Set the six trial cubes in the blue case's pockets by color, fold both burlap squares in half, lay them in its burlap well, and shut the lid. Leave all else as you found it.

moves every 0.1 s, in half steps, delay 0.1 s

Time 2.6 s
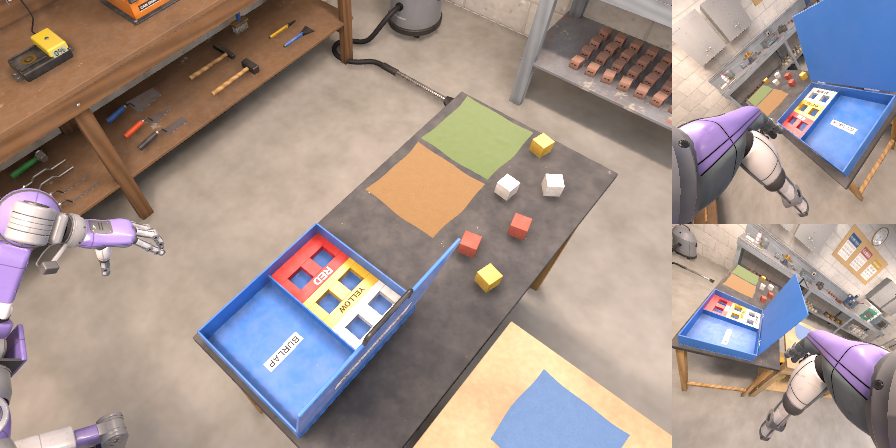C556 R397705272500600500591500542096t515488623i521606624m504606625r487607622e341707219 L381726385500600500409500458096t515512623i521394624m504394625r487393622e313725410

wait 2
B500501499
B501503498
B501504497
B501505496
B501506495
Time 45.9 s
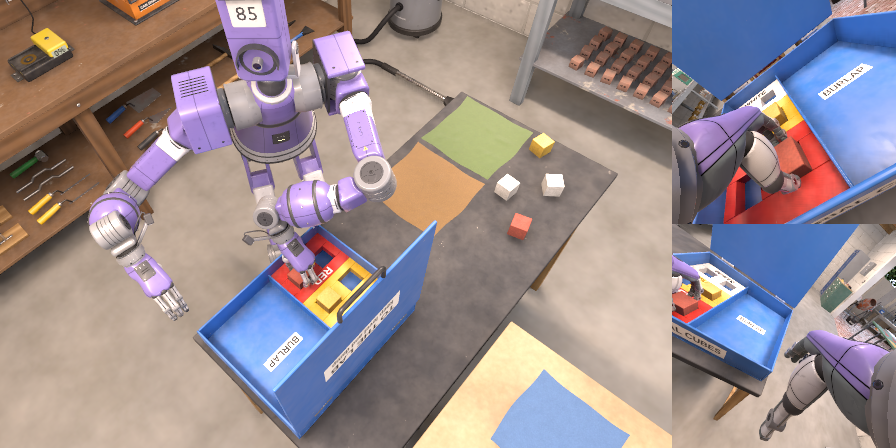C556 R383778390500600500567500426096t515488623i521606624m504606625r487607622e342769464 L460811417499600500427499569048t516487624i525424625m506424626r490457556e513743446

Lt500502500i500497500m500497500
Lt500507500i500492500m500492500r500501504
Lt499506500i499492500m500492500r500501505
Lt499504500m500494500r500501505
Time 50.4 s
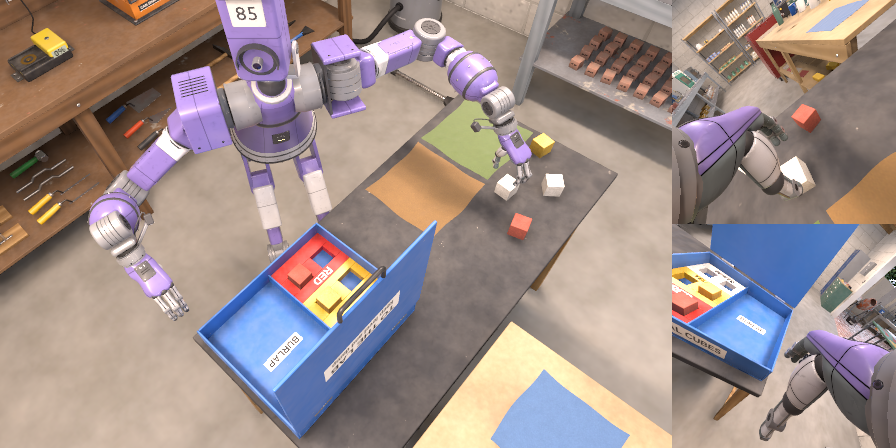C556 R383778390500600500567500426096t515488623i521606624m504606625r487607622e343769464 L614796489499600500437499578066t515494624i524413625m506413625r490460566e556736567

L507528505e505502493
hold
hold
L500502500
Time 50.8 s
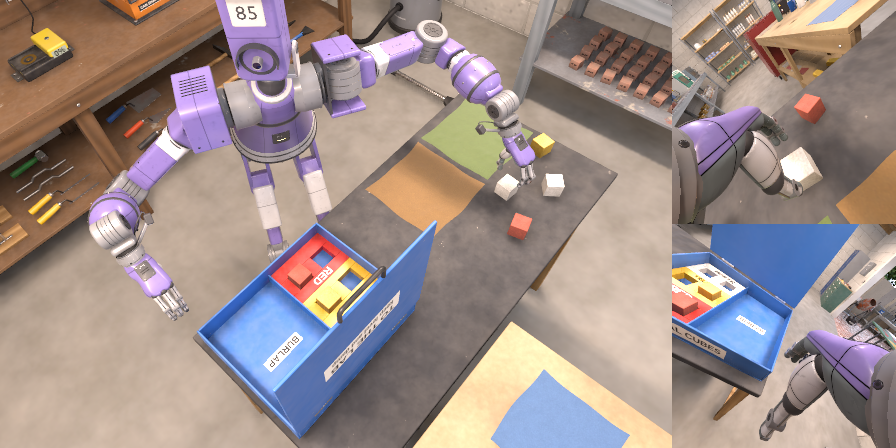C556 R383778390500600500567500426096t515488623i521606624m504606625r487607622e343769464 L617801491499600501438499578066t515494624i524413625m506413625r490460566e557737566

hold
hold
hold
L500514500
L500528500500498500500
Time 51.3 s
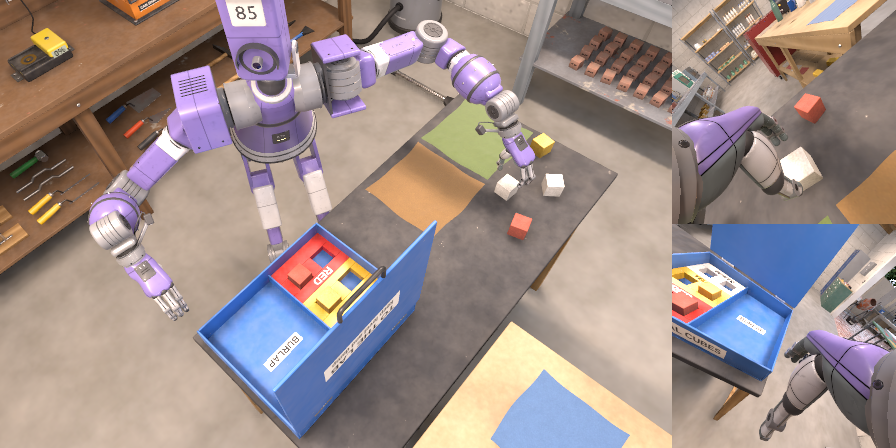C556 R383778390500600500567500426096t515488623i521606624m504606625r487607622e343769464 L617801491500600501437499578066t515494624i524413625m506413625r490460566e557737566

L502538500
L502542500500498500500
L502538500500498500500
L500532500
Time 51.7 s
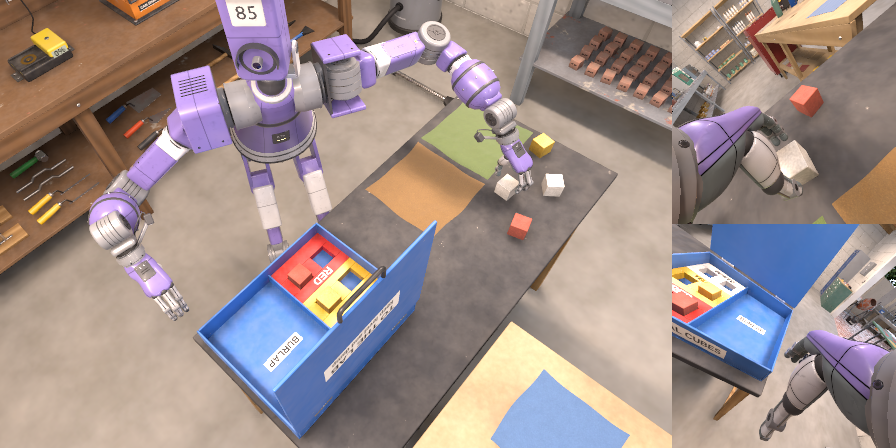C556 R383778390500600500567500426096t515488623i521606624m504606625r487607622e343769464 L618809491499600501437499577066t515494624i524413625m506413625r490460566e559736564

L500518500500498500500
L500506500
hold
Lt500497500i500503500m500503500
Lt500492500i500509500m500508500
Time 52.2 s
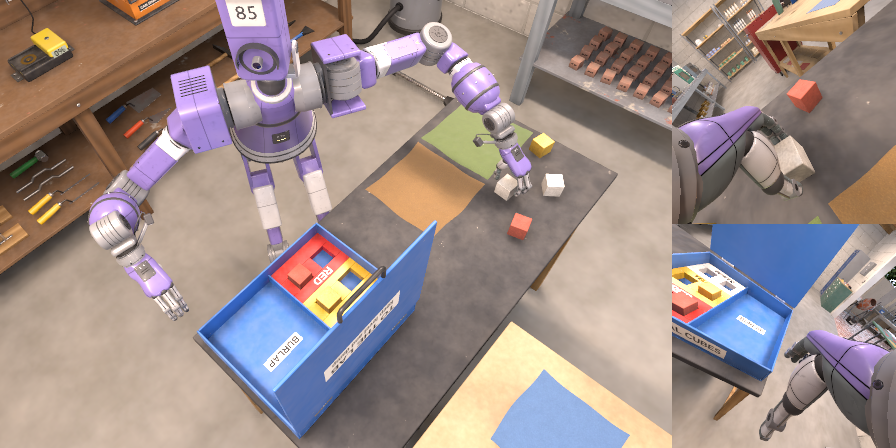C556 R383778390500600500567500426096t515488623i521606624m504606625r487607622e343769464 L618813491499600501436499577066t515494624i524413625m506413625r490460566e560736563

Lt500488500i500512500m500512500
Lt500489500i500511500m500512500
Lt500492500i500505500m500505500
Lt500495499m500503499
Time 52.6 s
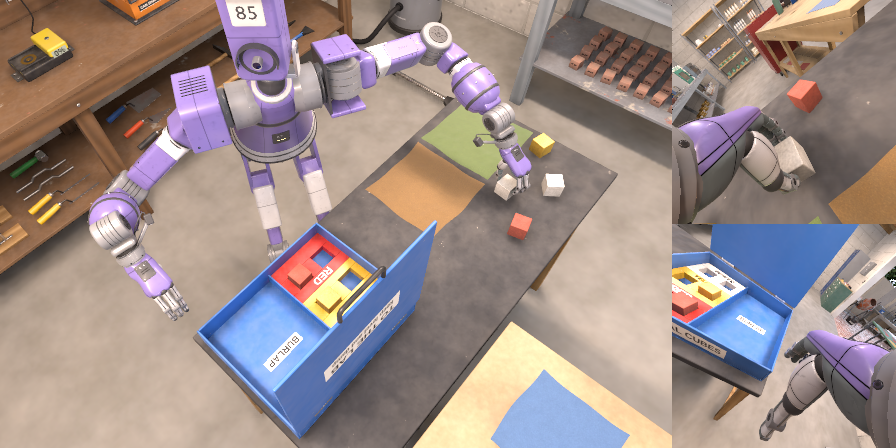C556 R383778390500600500567500426096t515488623i521606624m504606625r487607622e343769464 L618813491499600501436499577047t515485625i524423626m506423626r490460566e560736563

Lt501478496i499510498m500509497r500500498
Lt503464489i498517496m499517494r500500497
Lt504460487i498520495m499519493
Lt504460487i498521495m499521493r500500497
Lt503463488m500520494r500500497
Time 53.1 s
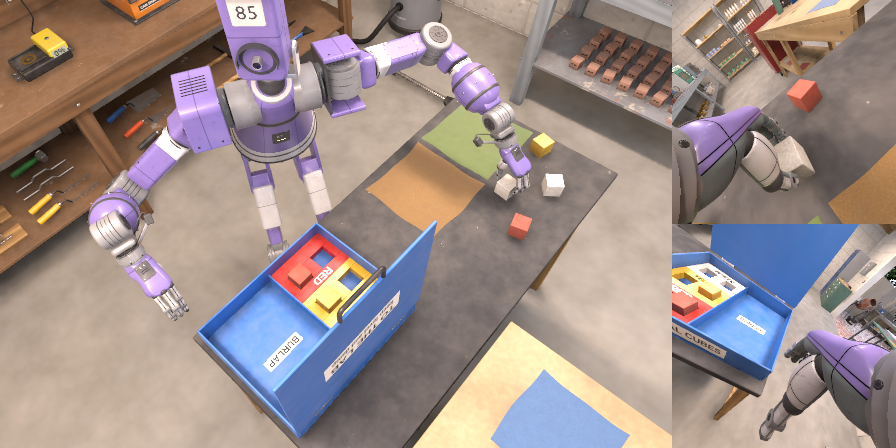C556 R383778390500600500567500426096t515488623i521606624m504606625r487607622e343769464 L618813491499600501436499577044t515483624i523424625m506424625r490460563e560736563

Lt503466490i498519496m500518495
Lt503470492i499517497m499516496r500499497
L500496500t502475494i499514497m499513496e495506505
L500472500t502478496i499512498m499512497r500499497e490506513
